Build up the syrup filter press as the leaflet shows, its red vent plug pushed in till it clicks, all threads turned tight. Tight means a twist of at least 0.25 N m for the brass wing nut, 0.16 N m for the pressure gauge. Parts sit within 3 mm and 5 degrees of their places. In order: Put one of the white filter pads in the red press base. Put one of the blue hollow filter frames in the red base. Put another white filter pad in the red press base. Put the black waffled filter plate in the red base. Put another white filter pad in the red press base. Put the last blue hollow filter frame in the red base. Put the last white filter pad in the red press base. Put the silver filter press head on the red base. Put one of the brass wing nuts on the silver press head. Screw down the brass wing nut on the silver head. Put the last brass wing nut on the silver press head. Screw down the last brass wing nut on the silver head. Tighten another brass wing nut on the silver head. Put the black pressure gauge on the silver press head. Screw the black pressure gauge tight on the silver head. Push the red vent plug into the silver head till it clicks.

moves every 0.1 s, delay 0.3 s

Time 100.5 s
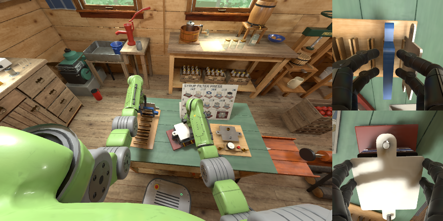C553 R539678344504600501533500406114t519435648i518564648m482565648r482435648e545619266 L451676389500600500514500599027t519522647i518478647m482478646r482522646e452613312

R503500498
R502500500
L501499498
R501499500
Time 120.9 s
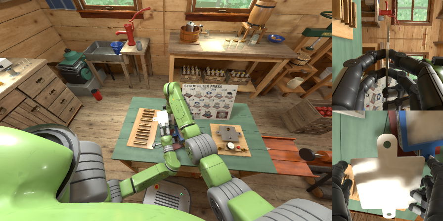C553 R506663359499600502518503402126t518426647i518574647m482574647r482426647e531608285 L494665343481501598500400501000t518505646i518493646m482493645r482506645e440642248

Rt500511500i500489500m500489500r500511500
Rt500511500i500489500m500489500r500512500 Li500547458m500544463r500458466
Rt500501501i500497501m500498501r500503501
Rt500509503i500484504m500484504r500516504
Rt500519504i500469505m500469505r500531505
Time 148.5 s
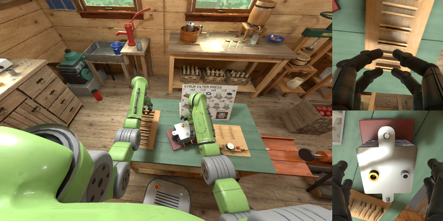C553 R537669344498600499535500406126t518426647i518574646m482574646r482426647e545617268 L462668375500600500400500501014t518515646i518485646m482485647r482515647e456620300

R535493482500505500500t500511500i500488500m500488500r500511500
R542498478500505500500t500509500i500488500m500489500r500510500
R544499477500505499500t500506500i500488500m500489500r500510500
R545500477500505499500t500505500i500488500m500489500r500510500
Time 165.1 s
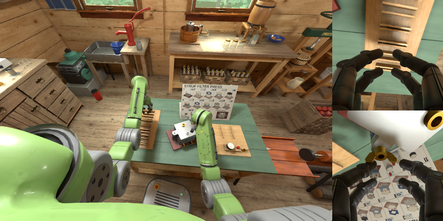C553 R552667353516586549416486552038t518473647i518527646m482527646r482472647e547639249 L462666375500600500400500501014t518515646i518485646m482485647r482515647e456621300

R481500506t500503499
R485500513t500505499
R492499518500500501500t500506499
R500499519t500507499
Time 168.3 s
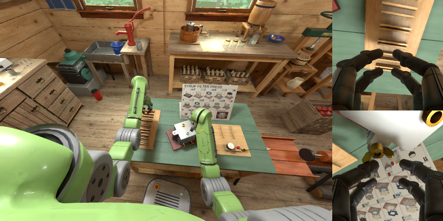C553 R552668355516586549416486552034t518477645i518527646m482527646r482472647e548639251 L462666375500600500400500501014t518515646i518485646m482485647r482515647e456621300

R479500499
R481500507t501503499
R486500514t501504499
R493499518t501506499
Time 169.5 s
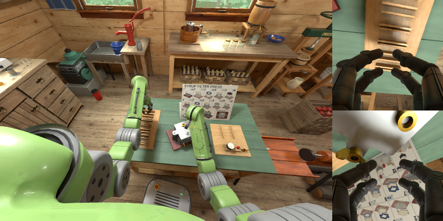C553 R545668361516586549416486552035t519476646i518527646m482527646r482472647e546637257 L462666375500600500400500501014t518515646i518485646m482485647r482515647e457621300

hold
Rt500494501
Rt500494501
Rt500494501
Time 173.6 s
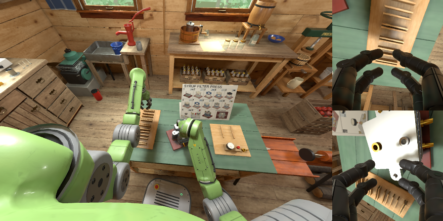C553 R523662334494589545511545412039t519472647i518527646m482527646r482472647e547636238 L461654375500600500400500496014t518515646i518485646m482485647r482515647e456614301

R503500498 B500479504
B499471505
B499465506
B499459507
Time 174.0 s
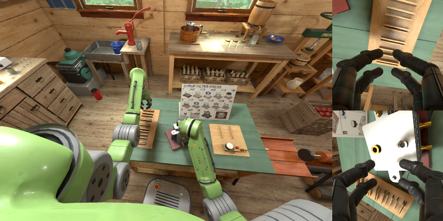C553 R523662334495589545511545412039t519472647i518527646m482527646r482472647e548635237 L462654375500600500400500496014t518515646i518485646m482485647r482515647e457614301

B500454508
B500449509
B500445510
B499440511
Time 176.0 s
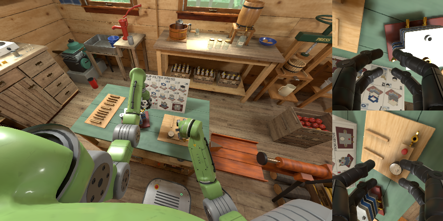C553 R522662334494589545511546412039t519472647i518527646m482527646r482472647e544636238 L461654375500600500400500496014t518515646i518485646m482485647r482515647e453614302

B500484503
B500491502
hold
hold
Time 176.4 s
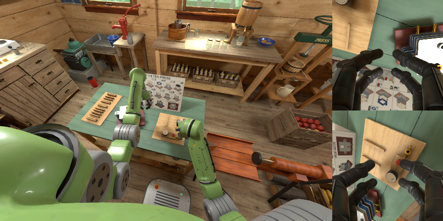C553 R522662334494589545511546412039t519472647i518527646m482527646r482472647e545636238 L461654375500600500400500496014t518515646i518485646m482485647r482515647e455614302

hold
hold
hold
hold
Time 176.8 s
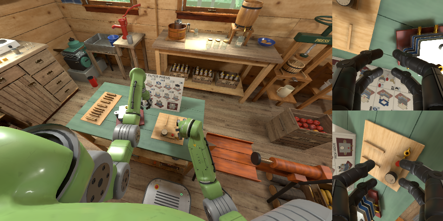C553 R523662334494589545511545412039t519472647i518527646m482527646r482472647e547636237 L461654375500600500400500496014t518515646i518485646m482485647r482515647e456614301

hold
hold
hold
R498508499
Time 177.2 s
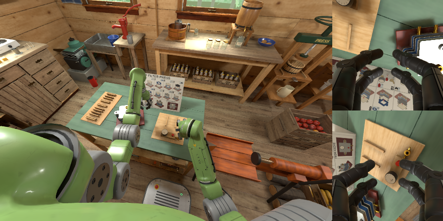C553 R523662334494589545511545412039t519472647i518527646m482527646r482472647e547636237 L461654375500600500400500496014t518515646i518485646m482485647r482515647e456614301

R497519500
R495531500
R494541500
R493546500500499500500
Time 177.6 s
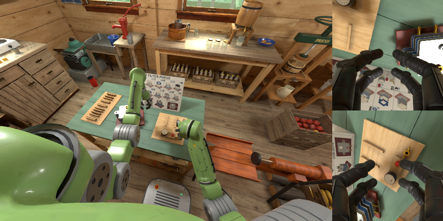C553 R522665334494589545511545411039t519472647i518527646m482527646r482472647e547636237 L461654375500600500400500496014t518515646i518485646m482485647r482515647e457614301

R493544500
R494535500
R496524500
R498512499
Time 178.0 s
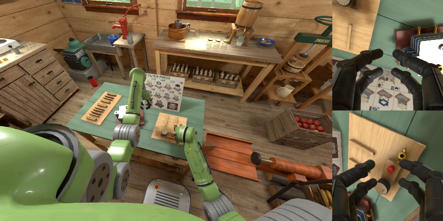C553 R519683335494590544512545411039t519472647i518527646m482527646r482472647e547639235 L461654375500600500400500496014t518515646i518485646m482485647r482515647e456614301

hold
hold
hold
R502500500495505501500t500505500i500495500m500496500r500505500
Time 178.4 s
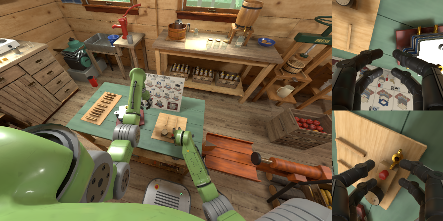C553 R518692335494589544511545411039t519472647i518527646m482527646r482472647e548641235 L461654375500600500400500496014t518515646i518485646m482485647r482515647e456614301

R503501500488512502500
R505503501480521503500t500505500m500496500r500505500
R507505502475526502500t500505500i500495500m500496500r500506500
R506506502478523501500t500505500i500495500m500496500r500505500
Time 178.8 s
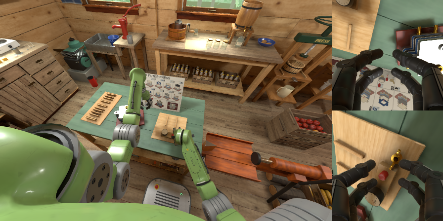C553 R518692336495591540506540409035t519475647i518525646m482526646r482474647e547641236 L461654375500600500400500496014t518515646i518485646m482485647r482515647e456614302

R504508500484516500500m500496500
R502511498491508500500t500503499i500496499m500496499r500504499
R501511498t500508498i500489497m500489497r500512496
R501509498t500501500i500498500m500499500r500502500
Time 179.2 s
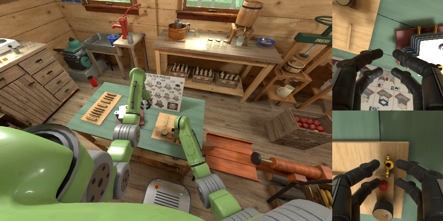C553 R521695335501599510474510404023t519481647i518520646m482521646r482481647e542637253 L461654375500600500400500496014t518515646i518485646m482485647r482515647e457614301

R501506499501500500500t500498501i500502501m500501501r500498501
Rr500494502
hold
hold
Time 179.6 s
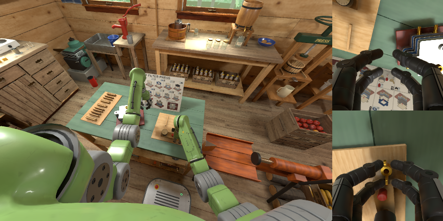C553 R521700335501600505470505405012t519485646i518513645m482515645r482487645e541636257 L461654375500600500400500496014t518515646i518485646m482485647r482515647e456614301

hold
Rt500503500i500498500m500498500r500503500
Rt500505500i500495500m500496500r500505500
Rr500505500
R500500499t500505500i500495500m500496500r500505500
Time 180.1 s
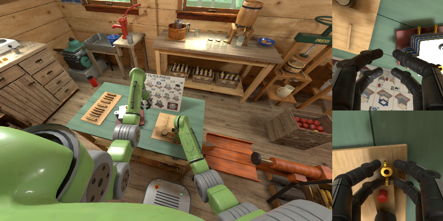C553 R521700335501600506469506405019t519482647i518517646m482518646r482482647e541636257 L461654375500600500400500496014t518515646i518485646m482485647r482515647e456614301

Rt500505500i500495500m500496500r500505500
Rt500505500i500495500m500498500r500505500
Rt500505500i500495500m500501500r500506500
Rt500505500i500495500r500506500
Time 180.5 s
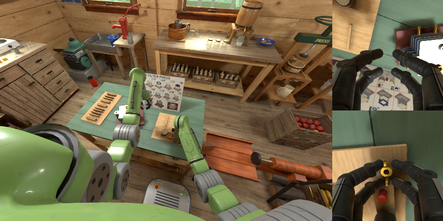C553 R521700335501600506469506405010t519487647i518513646m482514646r482487647e541636257 L461654375500600500400500496014t518515646i518485646m482485647r482515647e456614301

Rt500503498i500495498m500494498r500505498
Rt499509495i500486493m500484494r500511494
Rt499512493i500481490m500480491r500514492
Rt500512494i500483491m500483493r500512493
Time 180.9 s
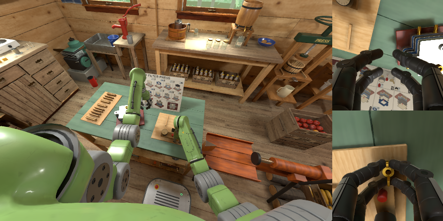C553 R521700335501600506469506405002t519492647i518509647m482514647r482492647e541636257 L461654375500600500400500496014t518515646i518485646m482485647r482515647e456614301

Rm500485493
hold
Rm500486494r500513494
R500498499 L499499499
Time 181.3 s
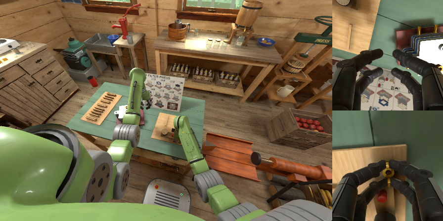C553 R521700335501600506469506405000t518493646i518508646m482510646r482495646e541636257 L461654375500600500400500496014t518515646i518485646m482485647r482515647e456614301

R500494499 L494499501500499500500
R500488499e500500501 L487499503500497500500e495494504
R499478500500498500500e499496503 L476499507500494500500
R498468501499495499500 L467499510500492500500
R496459501499490499500t500512494i500482490m500485493r500514493 L463499512501492500500
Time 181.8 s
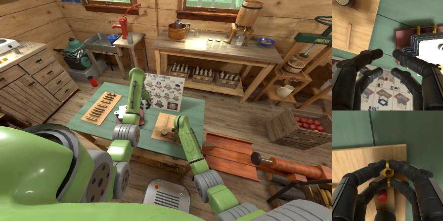C553 R521699335501600506469506405000t519493646i518508646m482510646r482494646e541636257 L460654376500600500400500495014t518515646i518485646m482485647r482515647e456614302

R495453502498486500500t500514493i500480489m500483492r500516492 L464500511501492500500
R495450503498485500500t500515492i500478488m500481491r500519490 L472499508500493500500
R495450504498485499500t500516491i500477487m500480490r500520489 L483498505500496501500
R495454507498485499500 L493498502501498501500
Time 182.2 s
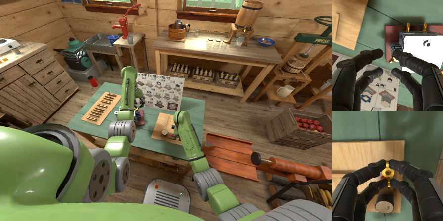C553 R520687336501600506477506403000t519493646i518508646m482509645r482494646e541634258 L447655380500600500401500485014t518515646i518485646m482485647r482515647e451611305

R494459512498484500500
R490474524498484500500t500513493i500480489m500484492r500516492
R486488536499485500500t500511495i500483491m500487494r500512494
R483496543499485500500t500512494i500482490m500486493r500514493
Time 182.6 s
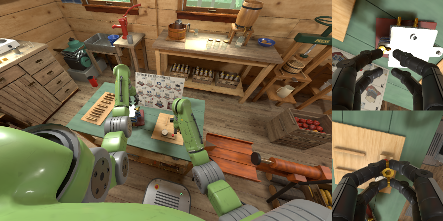C553 R518666338501600504500504400000t519493646i518508646m482509645r482494645e539625264 L439655383500600500403500478014t518515646i518485646m482485647r482515647e447610309

R483498546499485500500t500514493i500480489m500484492r500516492
R483498546500485500500t500515492i500477487m500481491r500519490
R484499544501485501500t500516491m500480490r500520489
R487499534501488501500
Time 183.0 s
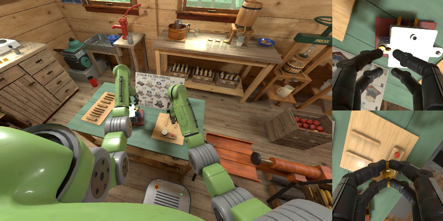C553 R511659353501600501523500403000t519493646i518508646m482509645r482494646e533615280 L438655383500600500403500477014t518515646i518485646m482485647r482515647e447610309

R491498523502492501500t500516492i500476487
R496498511502496501500
hold
Rt500513493i500479489m500484492r500516492
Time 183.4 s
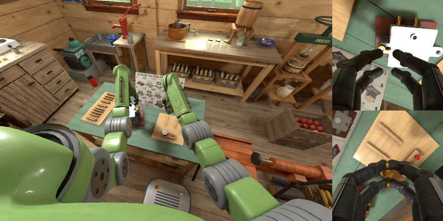C554 R505659371501600498543498410000t519493646i518508646m482509645r482494645e528601297 L439655383500600500403500478014t518515646i518485646m482485647r482515647e447610307

Rt500511494i500483491m500488494r500512494
hold
hold
Rt500511495m500487495 B500502501
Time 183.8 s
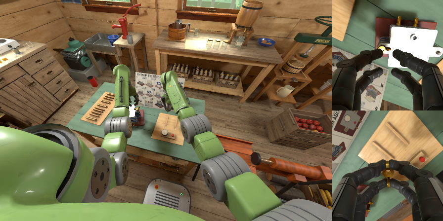C554 R504659374500600499547499412000t519493646i518508646m482509645r482494645e527598300 L439655383500600500403500478014t518515646i518485646m482485647r482515647e447610308

B499508503
B498516505
B498524508
B497532511
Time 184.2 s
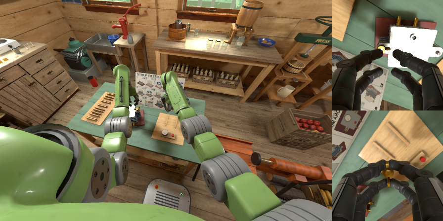C554 R503659374500600500546500411000t519493646i518508646m482509646r482494646e527598300 L438655383500600500403500478014t518515646i518485646m482485647r482515647e447610308

B496539513
B495544515
B495549517
B494552518
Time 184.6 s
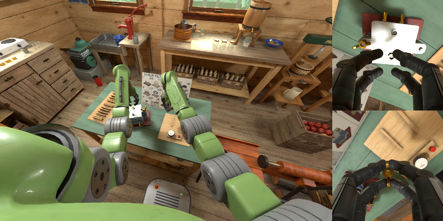C553 R503659374500600500546500411000t519493646i518508646m482509646r482494646e528598300 L438654383500600500403500477014t518515646i518485646m482485647r482515647e448610308

B494554518
B494555519
B494555519
B494553518
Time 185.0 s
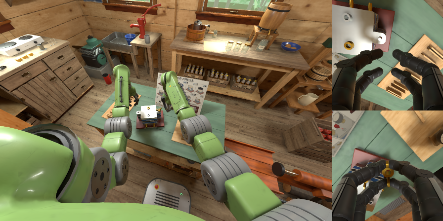C554 R503659374500600500546500411000t519493646i518508646m482509646r482494646e530598299 L438655383500600500403500478014t518515646i518485646m482485647r482515647e450610307

B494550517
B495546516
B496540514
B497533512
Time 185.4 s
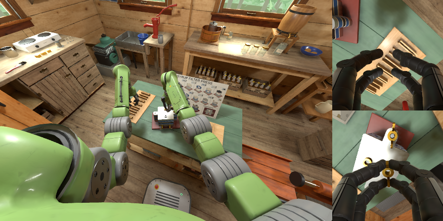C554 R504659374501600500546500411000t519493646i518508646m482509646r482494646e531598299 L439655383500600500403500477014t518515646i518485646m482485647r482515647e451610307

L503498498 B497527509
B498519506
B499510503
hold
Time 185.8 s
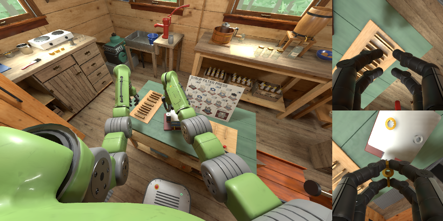C554 R504659374501600500546500411000t519493646i518508646m482509646r482494646e530598299 L440655383500600500403500478014t518515646i518485646m482485647r482515647e451610308

hold
hold
hold
hold
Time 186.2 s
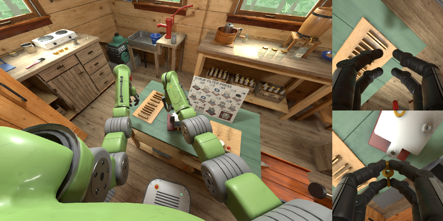C554 R504659374500600500546500411000t519493646i518508646m482509646r482494646e528598300 L440655383500600500403500478014t518515646i518485646m482485647r482515647e449610308

hold
hold
hold
hold
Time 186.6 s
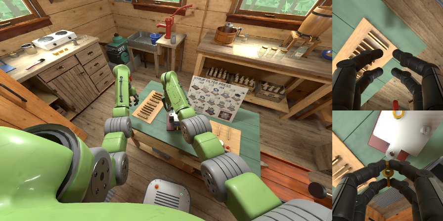C554 R503659374500600500546500411000t519493646i518508646m482509646r482494646e527598300 L438655383500600500403500478014t518515646i518485646m482485647r482515647e447610308

R505502497t500512494i499483491m499487494r499512495e501507502
R506506497e503509501
R510513497500499500500e505509500
R512515498e507507499
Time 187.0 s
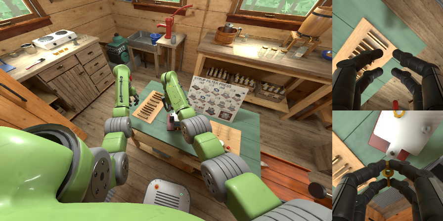C553 R504659374500600500546500411000t519493646i518508646m482509646r482494646e527598300 L439654383500600500403500478014t518515646i518485646m482485647r482515647e447610308

R512515496e506507499
R508508497
R504504497
hold
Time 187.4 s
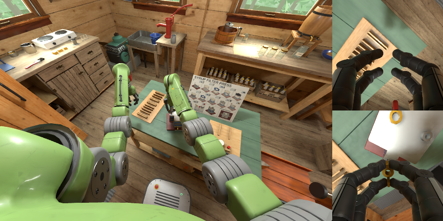C554 R508664374500600500547500412000t519493646i518508646m482509646r482494646e529601299 L438653383500600500403500478014t518515646i518485646m482485647r482515647e447609308

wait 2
R501499499
R501501499
R500503499500499501500
R500503498
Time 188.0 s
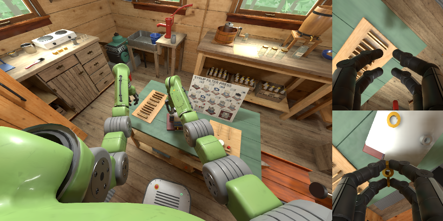C554 R509665373500600500547500412000t519493646i518508646m482509646r482494646e530603299 L438653383500600500403500478014t518515646i518485646m482485647r482515647e447609308

R500503498
R500503498
R501502498
R501501499
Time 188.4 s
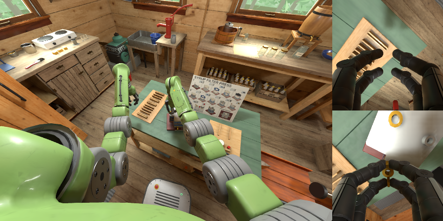C554 R509667374500600500548500412000t519493646i518508646m482509646r482494646e530602299 L438653383500600500403500478014t518515646i518485646m482485647r482515647e447609308

R501502498
R501502498
R501502499501500500500t500513494i499481491m499486494r499514494
R501502499i499481490m499486493r499513493
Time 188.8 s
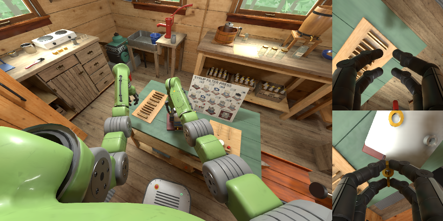C554 R509668374500600500548500412000t519493646i518508646m482509646r482494646e530603299 L438653383500600500403500478014t518515646i518485646m482485647r482515647e447609308

R501499499500500500500t500514493i499478488m499483491r499516492
Ri499477487m499482491r499516491
Ri499478487m499483491r499516491
Ri499477488m499482492r499516492
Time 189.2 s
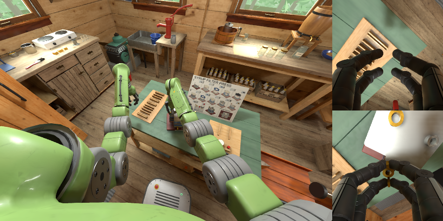C553 R509669374500600500548501412000t519493646i518508646m482509646r482494646e530603299 L438653383500600500403500478014t518515646i518485646m482485647r482515647e447609309

hold
hold
R500500499500508500500t500516492i499475486m499480490r499518491
R500500499500517500500i499475486m499480490r499518491
R501500499500525500500i499475486m499480490r499518491
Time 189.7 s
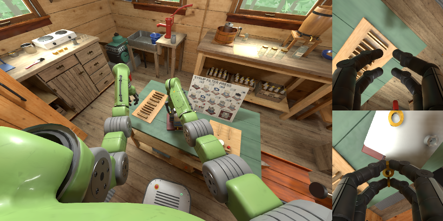C553 R509669374500600500548500412000t519493646i518508646m482509646r482494646e530603299 L438653383500600500403500478014t518515646i518485646m482485647r482515647e447609308

R501500499500532500500i499476486m499480489r499518490
R500500499500541500500
R500500498500548500500
R500500498500552501500i499476487m499480490r499517491
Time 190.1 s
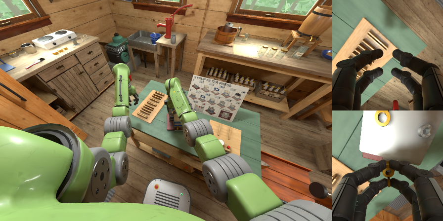C553 R508669374500600500521500402000t519493646i518508646m482509646r482495646e530603299 L438653383500600500403500478014t518515646i518485646m482485647r482515647e447609308

R500500498500553501500i499475486m499480490r499518491
R500500498500552500500i499476487m499480490r499518491
R500500498500552500500
R499500498500553501500i499476486m499480490r499518491
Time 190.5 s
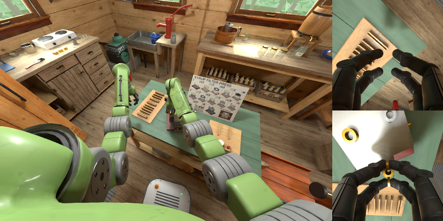C553 R509669374499600500451500413000t519493646i518508646m482509646r482494646e530605299 L438653383500600500403500478014t518515646i518485646m482485647r482515647e447609308

R499500498500553501500
R499500499500553501500i499476486m499481490r499518490
R499500499500551500500
R499499499500545500500
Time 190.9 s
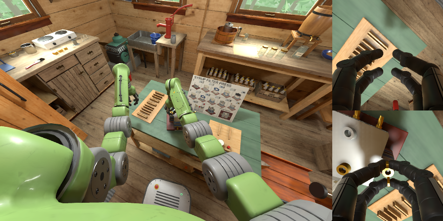C553 R509669374500600500404500473000t519493646i518507645m482509645r482494646e530606299 L438653383500600500403500478014t518515646i518485646m482485647r482515647e447609308

R499499499500536501500
R499499499500521501500
Ri499477487m499482491r499519490
hold
